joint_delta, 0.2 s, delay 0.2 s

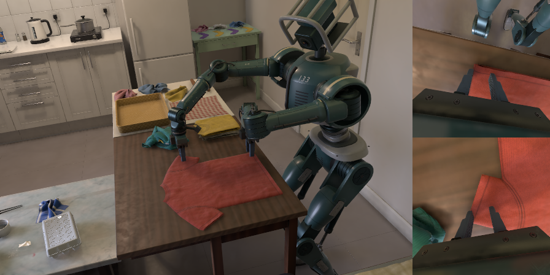R joints 91 22 -119 61 -74 66 -145, 581 -187 801, 0 1 -100, 0 100 1, 36. L joints 82 -7 -106 99 79 -76 108, 281 -112 801, 1 -1 -100, 1 100 -1, 36. Torso joints 353. Base. Camera 743 1225 1656, -17 -86 -48, -97 24 -9

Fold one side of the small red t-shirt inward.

R492498499495498494499500 L494499495496495504499500 B500500500
